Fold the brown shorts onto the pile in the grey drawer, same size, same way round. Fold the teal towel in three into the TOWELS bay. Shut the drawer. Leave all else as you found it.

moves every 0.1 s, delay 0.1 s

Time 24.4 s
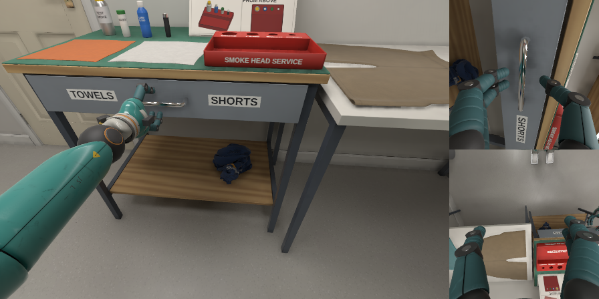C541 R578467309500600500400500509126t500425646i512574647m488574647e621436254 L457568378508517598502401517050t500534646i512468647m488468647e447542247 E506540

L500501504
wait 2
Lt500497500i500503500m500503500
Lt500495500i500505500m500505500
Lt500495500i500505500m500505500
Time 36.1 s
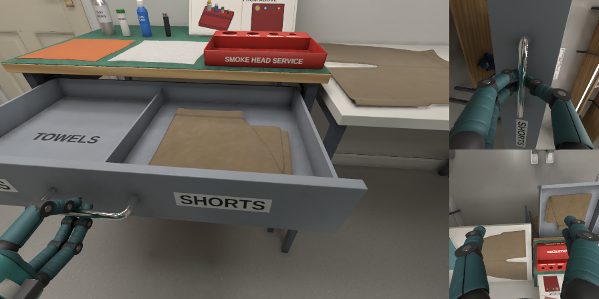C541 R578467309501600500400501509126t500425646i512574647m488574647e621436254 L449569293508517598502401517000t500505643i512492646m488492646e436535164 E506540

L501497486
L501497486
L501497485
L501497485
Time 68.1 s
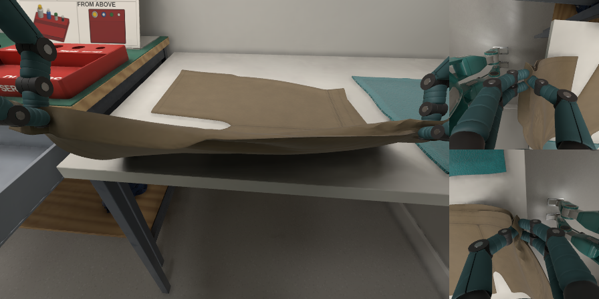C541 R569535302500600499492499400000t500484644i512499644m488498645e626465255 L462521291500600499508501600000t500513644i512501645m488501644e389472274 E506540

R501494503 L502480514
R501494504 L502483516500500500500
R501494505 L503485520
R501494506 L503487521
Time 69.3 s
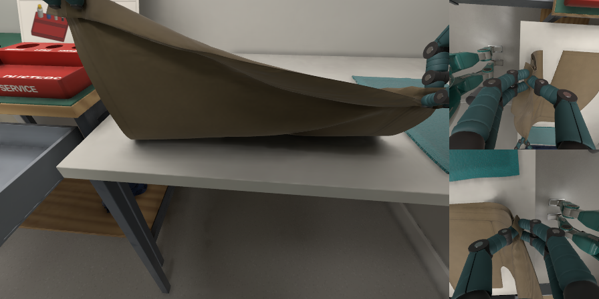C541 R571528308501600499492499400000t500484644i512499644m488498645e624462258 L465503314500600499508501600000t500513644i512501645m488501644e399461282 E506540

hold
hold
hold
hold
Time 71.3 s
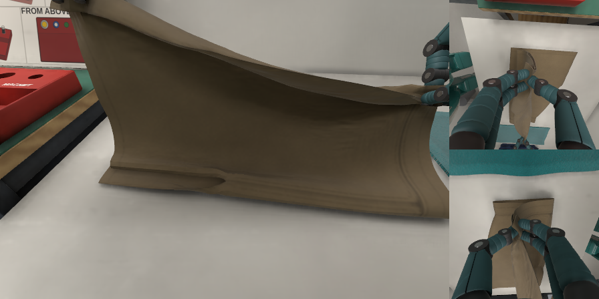C541 R570528309501600499492499400000t500484644i512499644m488498645e624462257 L465503315500600499508501600000t500513644i512501645m488501644e399461282 E506540

hold
hold
hold
hold
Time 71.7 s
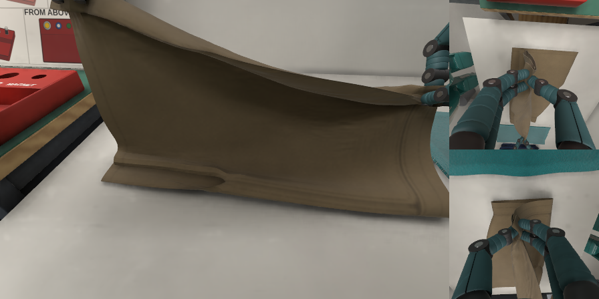C541 R570528309501600499492499400000t500484644i512499644m488498645e624462258 L465503315500600500508500600000t500513644i512501645m488501644e399461282 E506540

hold
hold
hold
hold
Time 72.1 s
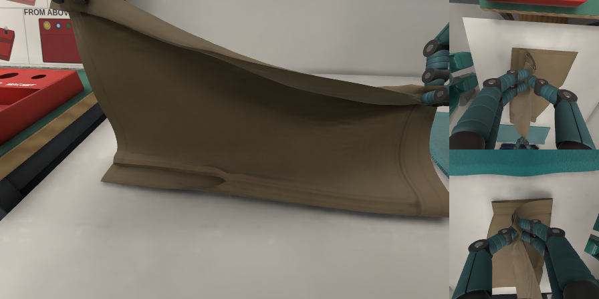C541 R570528309501600499492499400000t500484644i512499644m488498645e624462258 L465503315500600500508500600000t500513644i512501645m488501644e399461283 E506540

hold
hold
hold
hold
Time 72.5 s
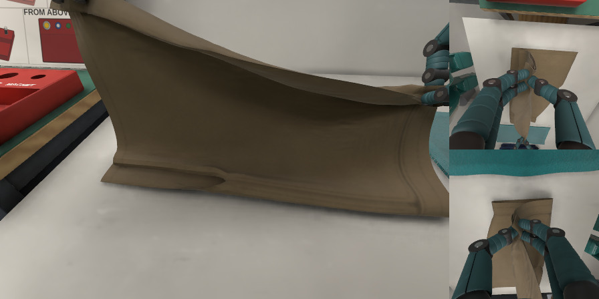C541 R570528309501600499492499400000t500484644i512499644m488498645e624462258 L465503315500600500508500600000t500513644i512501645m488501644e399461283 E506540

hold
hold
hold
hold
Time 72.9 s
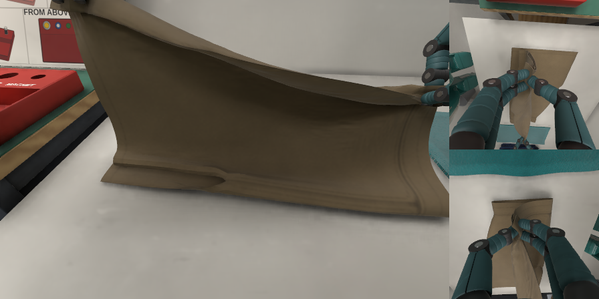C541 R570528309501600499492499400000t500484644i512499644m488498645e624462258 L465503315500600500508500600000t500513644i512501645m488501644e399461283 E506540

hold
hold
hold
hold
R500498497 L500498497
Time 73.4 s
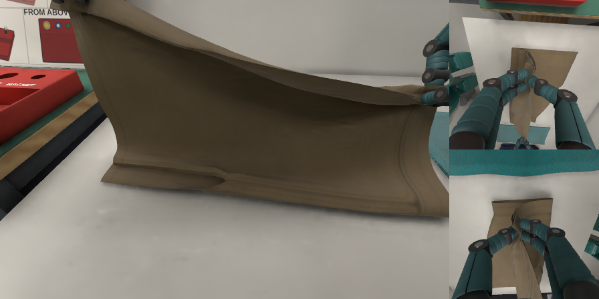C541 R570528309501600499492499400000t500484644i512499644m488498645e624462258 L465503315500600500508500600000t500513644i512501645m488501644e399461283 E506540

R499496493 L499496495e497492497
R499493490 L499493492e495487496
R499491487 L498492489e495488495
R499492486 L498492488e495492496
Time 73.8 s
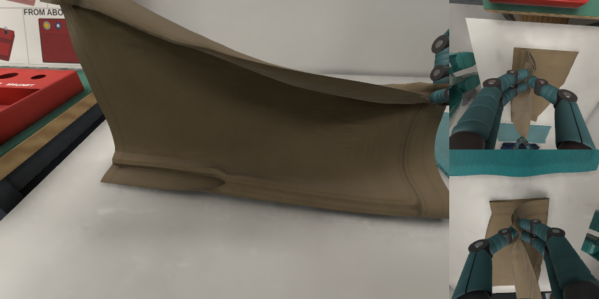C541 R570526304501600499492499400000t500484644i512499644m488498645e626461256 L464500312500600500508500600000t500513644i512501645m488501644e397457281 E506540

R499490487 L499491489e496493496
R499492486 L498493489
R499490486 L498491489
R498492485 L498492489
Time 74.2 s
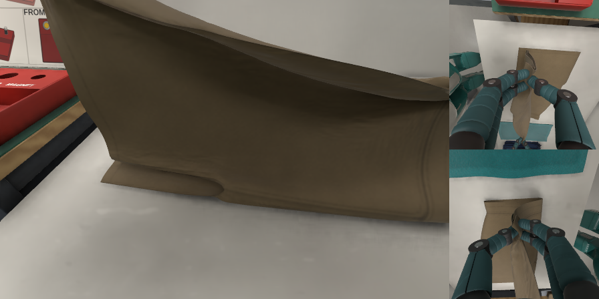C541 R570522299501600500492500400000t500484644i512499644m488498645e627459253 L464497307500600500508500600000t500513644i512501645m488501644e396455280 E506540

R498492486 L498491489
R499495486 L498494487
R499499484 L498497486
R498501483500500501500 L499498485
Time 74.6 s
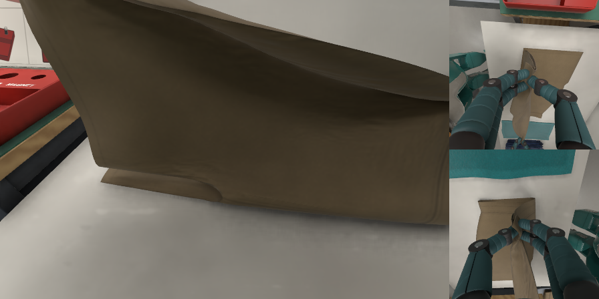C541 R569520292501600500492500400000t500484644i512499644m488498645e630457249 L463494301500600500508500600000t500513644i512501645m488501644e393453277 E506540

R498501484 L498498486
R499501484500500500500 L498498486
R499501484 L498498486
R499500487 L498499488
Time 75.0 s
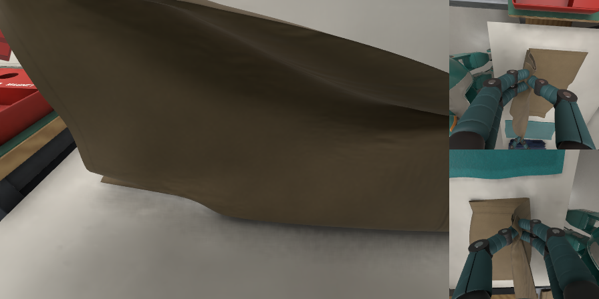C541 R568520286500600500492500400000t500484644i512499644m488498645e632456247 L463494295500600500508500600000t500513644i512501645m488501644e392452276 E506540

R499500491 L499499492
R500500495 L500499496
hold
hold
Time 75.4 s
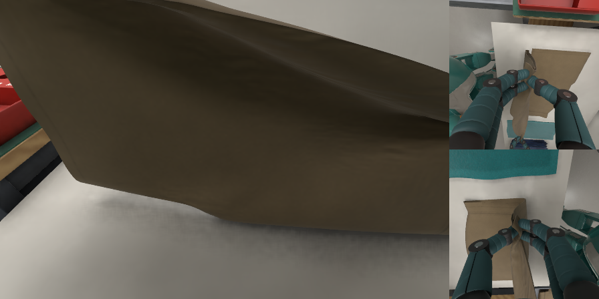C541 R568520282500600500492500400000t500484644i512499644m488498645e633456245 L462493292500600500508500600000t500513644i512501645m488501644e391452275 E506540

hold
hold
R500500500
hold
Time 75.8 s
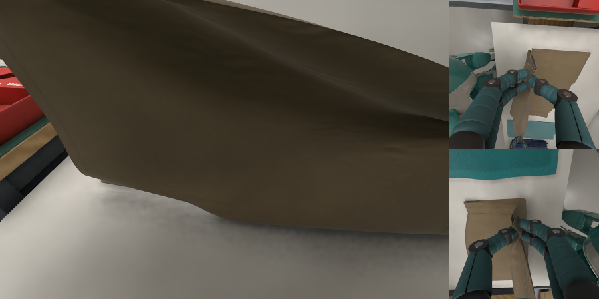C541 R568520282500600500492500400000t500484644i512499644m488498645e633456245 L462493292500600500508500600000t500513644i512501645m488501644e391452275 E506540

hold
hold
hold
hold
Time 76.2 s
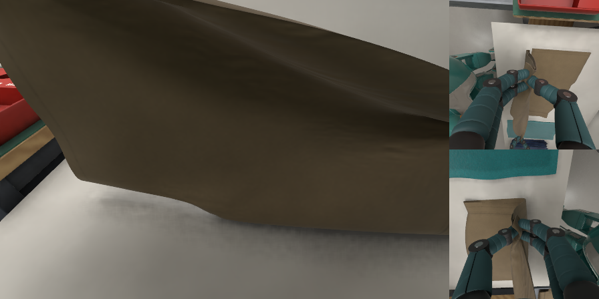C541 R568520282500600500492500400000t500484644i512499644m488498645e633456245 L462493292500600500508500600000t500513644i512501645m488501644e391452275 E506540

hold
hold
hold
hold
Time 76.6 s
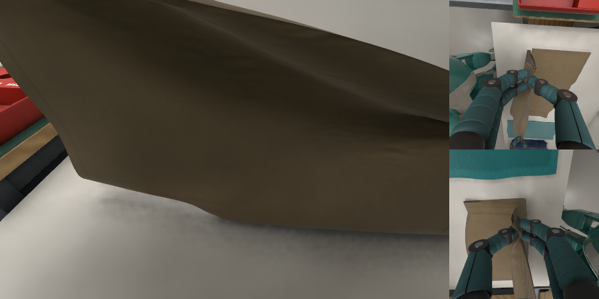C541 R568520282500600500492500400000t500484644i512499644m488498645e633456245 L462493292500600500508500600000t500513644i512501645m488501644e391452275 E506540

hold
hold
hold
hold
hold
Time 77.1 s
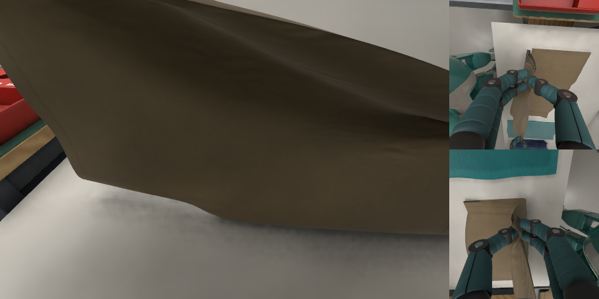C541 R568520282500600500492500400000t500484644i512499644m488498645e633456245 L462493292500600500508500600000t500513644i512501645m488501644e391452275 E506540

hold
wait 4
R500502502 L500503503
R500503504 L501506507
R501505506 L501509511
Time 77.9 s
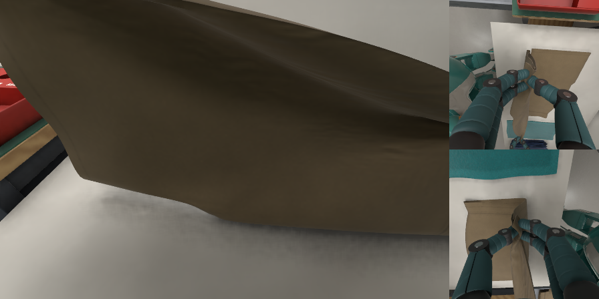C541 R568521283500600500492500400000t500484644i512499644m488498645e632456245 L463495294500600500508500600000t500513644i512501645m488501644e391453276 E506540

R501507508 L501511514501500500500
R501508508 L502512514
R501508508 L502511515
R501508509 L502511515
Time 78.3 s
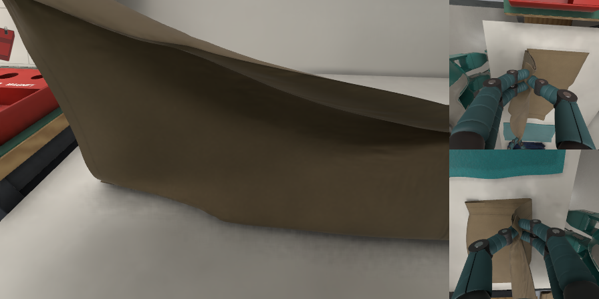C541 R568524287500600500492500400000t500484644i512499644m488498645e632458247 L463500300500600500509500600000t500513644i512501645m488501644e393456277 E506540

R501509509 L502511515
R501509509 L502512516
R501509509 L501512516
R501508508 L501512515
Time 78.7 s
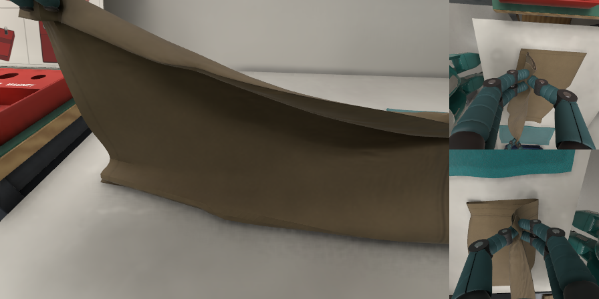C541 R569528290500600500492500400000t500484644i512499644m488498645e631460249 L464504306500600500508500600000t500513644i512501645m488501644e394459279 E506540

R500507507 L501512514
R500506506 L502513514
R501506506 L502513514
R501506506 L501513513e504504503
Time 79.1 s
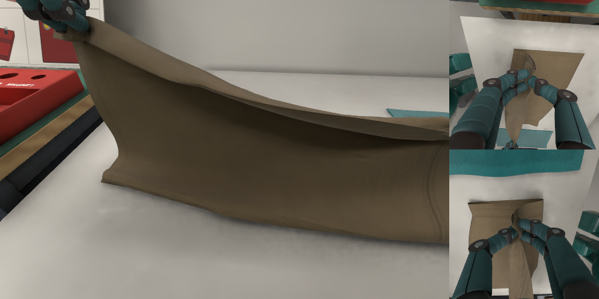C541 R569531293500600500492500400000t500484644i512499644m488498645e630463251 L464511313500600500509500600000t500513644i512501645m488501644e397463281 E506540

R501507506 L501514514e504504503
R501506506 L502513514
R501506506 L502514513
R500506506 L501513514
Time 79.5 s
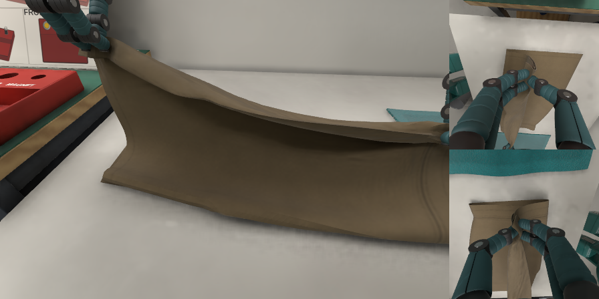C541 R569534296500600500492500400000t500484644i512499644m488498645e629464252 L465517319500600500509500600000t500513644i512501645m488501644e399465283 E506540

R500506505 L501513514
R501506506 L501513514
R501507506 L502514514
R501506506e498500503 L502513514
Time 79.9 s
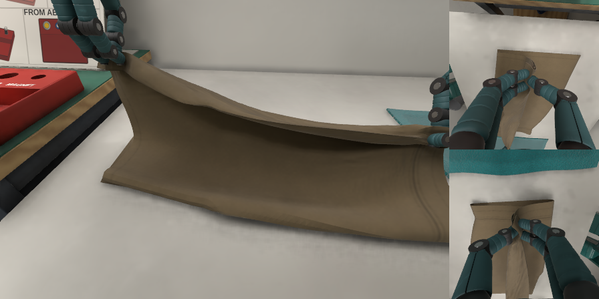C541 R570537299500600500492500400000t500484644i512499644m488498645e628466253 L465523326499600500509500600000t500513644i512501645m488501644e402469285 E506540

R501506506 L501513513
R500506506 L501513513
R500507505 L501514514
R501506506 L502514514
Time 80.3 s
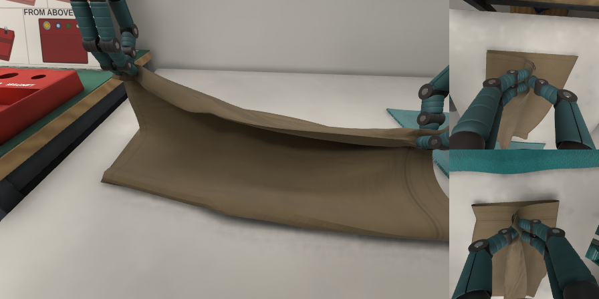C541 R570540301500600500492500400000t500484644i512499644m488498645e627467255 L466529332499600500509500600000t500513644i512500645m488501644e406472286 E506540

R501506506 L502513514
R501506506 L502513514
R501506506 L501514514500500499500
R501506506 L501514514
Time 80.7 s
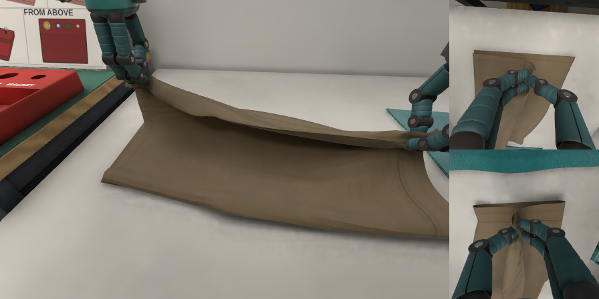C541 R570542304500600500492500400000t500484644i512499644m488498645e625469256 L467535338500600500509500600000t500513644i512500645m488501644e410475288 E506540

R501507506 L501513514
R501506506 L502513514
R501506506 L501514514
R500506506 L501514514
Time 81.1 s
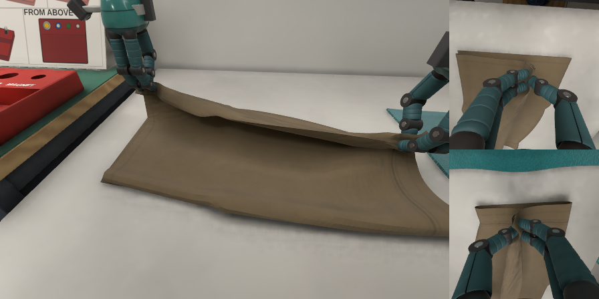C541 R570545307500600500492500400000t500484644i512499644m488498645e624471257 L467541344500600500509500600000t500513644i512500645m488501644e414478290 E506540

R500507506 L501514514
R501506506 L502513514
R501506505 L502513513
R501505504 L501510511
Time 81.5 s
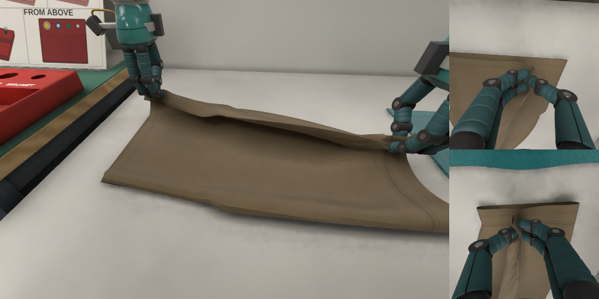C541 R570548309500600500492500400000t500484644i512499644m488498645e623472259 L468547350500600500509500600000t500513644i512500645m488501644e420481291 E506540

R501504503 L500507508
L500504505
hold
L499500500
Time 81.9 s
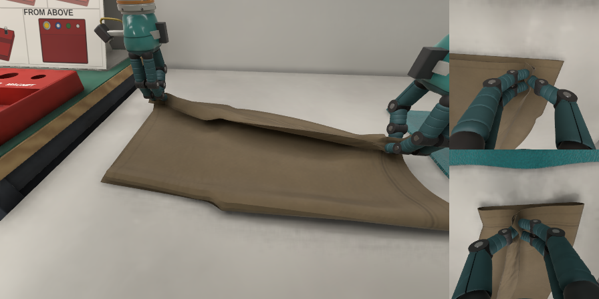C541 R571549310500600500492500400000t500484644i512499644m488498645e623473259 L468549352500600500509500600000t500513644i512500645m488501644e423482292 E506540

hold
R500500501
R500503503 L500503503
R499505505 L500506506500499500500
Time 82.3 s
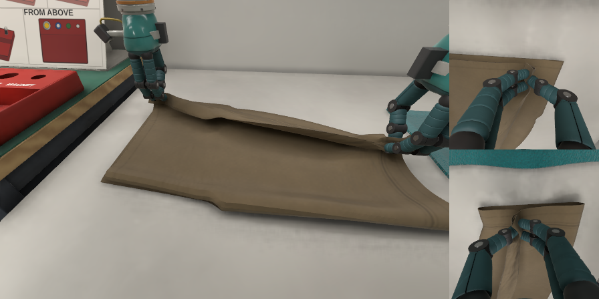C541 R571549311500600500492500400000t500484644i512499644m488498645e622473260 L468549353500600500509500600000t500513644i512500645m488501644e423482292 E506540

R499507506 L500508508
R499506506501501501500 L500507507
R499503503 L500504504
R500501501500500500500
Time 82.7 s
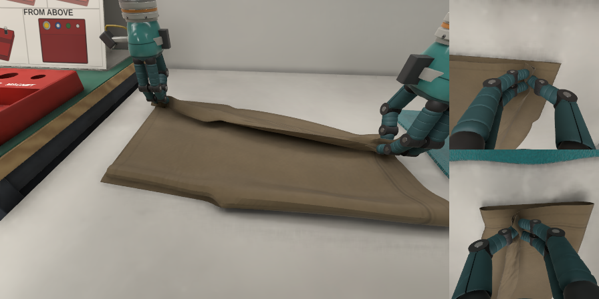C541 R570552313500600500491500400000t500484644i512499644m488498645e621475260 L468552355500600500508500600000t500513644i512500645m488501644e427483293 E506540

R500500500
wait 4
Li500516491
Rt500517493i500492495m500492494 Lt500484492i500509494m500508495
Rt500502499i500510501m500510500 Lt500499498i500490500m500490500
Rt500490501i500524502m500526501 Lt500513502i500476502m500476502
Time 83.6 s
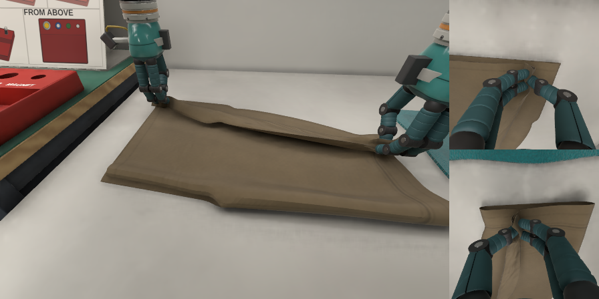C541 R570552313500600500491500400000t500484644i512500645m488499645e621475261 L468552355500600500508500600000t500513644i512500645m488500644e427483293 E506540

Rt500486502 Lt500517502m500477502
Rt500486502i500522501m500523501 Lt500516502i500479501m500478501
Rt500493501i500512501m500511501 Lt500507500i500489500m500489500
Rt500498500i500506500 Lt500502500m500495500
